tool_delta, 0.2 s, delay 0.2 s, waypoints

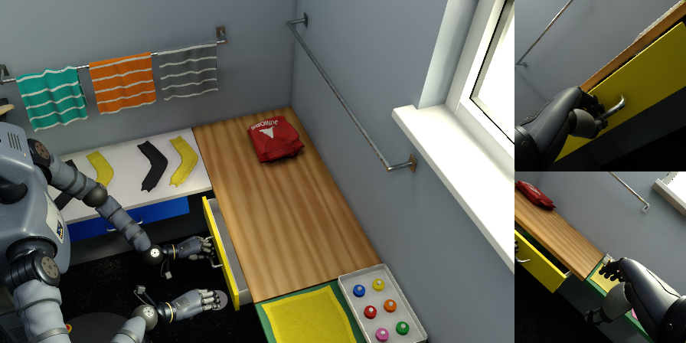R -184 1465 808, 36 91 23, 76 -43 49, 80, tips 15 -1 124, 21 94 125, 4 94 125, -13 95 121, -28 96 107. L -196 1684 1147, 61 77 20, -73 64 -24, 2, tips 16 -40 124, 22 -57 124, 3 -57 124, -12 -59 121, -27 -55 109. Base. Camera 2397, 0 73 69, 100 1 0

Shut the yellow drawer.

R500499499500500500499t500500500i500500500m500500500r500500500l500500500 L500496500499500500498t505464480i498518492m502509495r501503499l500501500 B500500500
